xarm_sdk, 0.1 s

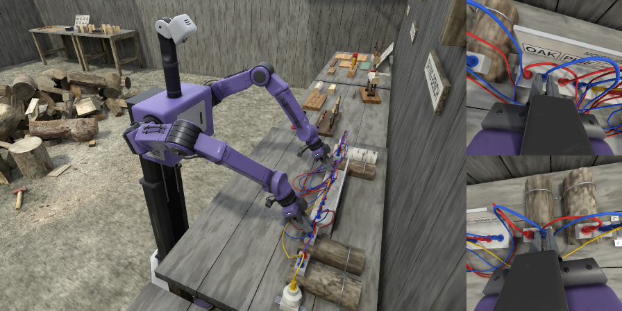R 699 -146 130, 61 8 -79, 12 -99 0, 11. L 682 306 96, 61 5 -79, 8 -100 0, 12. Base. Camera 821 -894 883, -41 74 -53, 88 47 -2
right.set_servo_cartesian([699.3, -146.2, 129.5, -179.9, -37.9, 7.1])
right.set_gripper_position(101)
left.set_servo_cartesian([682.2, 306.0, 96.3, 179.8, -38.0, 4.7])
left.set_gripper_position(105)
base.move(0.0, 0.0, 0.0)

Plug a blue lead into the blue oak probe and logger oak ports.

right.set_servo_cartesian([701.2, -144.8, 123.3, -179.9, -38.0, 7.1])
right.set_gripper_position(1)
left.set_servo_cartesian([684.5, 305.4, 90.1, 179.9, -38.1, 4.6])
left.set_gripper_position(0)
